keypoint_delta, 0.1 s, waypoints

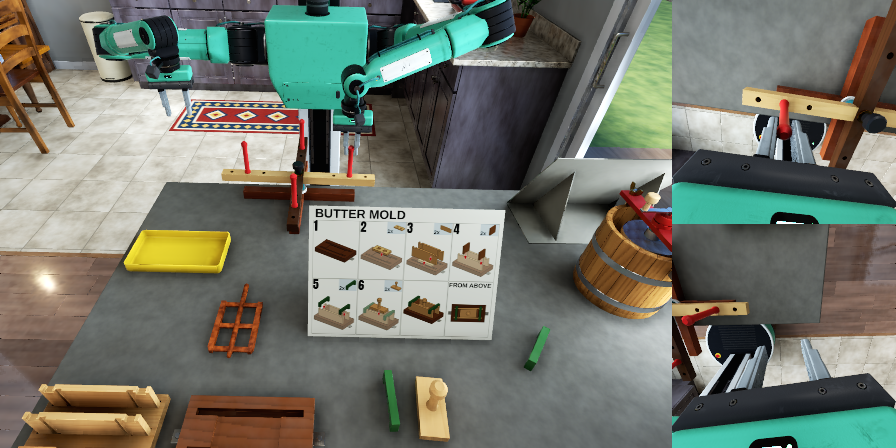R -439 503 1064, 0 100 0, -99 0 -15, 46. L 59 606 1039, 0 100 0, -100 0 3, 18. Base. Camera 787, 1 65 76, 100 -2 0

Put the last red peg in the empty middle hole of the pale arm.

R500500501500500498500500498 L500500500481500500519499498 B500500500
